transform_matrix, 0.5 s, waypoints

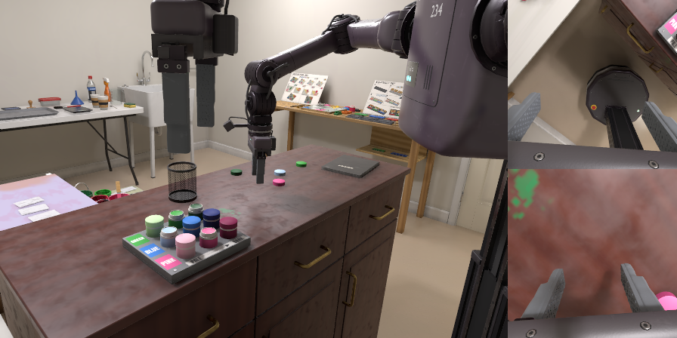R 416 -366 74, 1 0 -100, 25 -97 0, 60. L 450 244 342, 0 0 -100, 0 -100 0, 110. Base. Camera 355 632 429, 7 -95 -32, -100 -8 3
right matrix: 0.967 0.254 0.008 0.416 0.254 -0.967 0.002 -0.366 0.008 0.000 -1.000 0.074; gripper: 0.060
left matrix: 1.000 0.000 -0.002 0.450 0.000 -1.000 0.000 0.244 -0.002 0.000 -1.000 0.342; gripper: 0.110
base: 0.000 0.000 0.000

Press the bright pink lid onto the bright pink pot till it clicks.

right matrix: 0.967 0.255 0.006 0.355 0.255 -0.967 0.003 -0.499 0.006 -0.002 -1.000 0.048
left matrix: 1.000 0.000 -0.003 0.450 0.000 -1.000 0.000 0.243 -0.003 0.000 -1.000 0.342
